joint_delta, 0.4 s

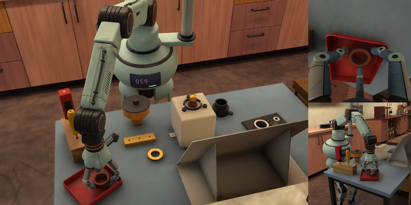R joints 14 59 59 2 53 -37, 611 -163 29, 0 0 -100, 93 36 0, 63, tips 0 -40 147, 34 20 147, -34 20 147. Torso joints 261. Base. Camera 1325 11 886, -79 2 -61, 4 100 -3

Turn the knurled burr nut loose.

R498461523499516533499t500500500i499500500m499500500 B500500500
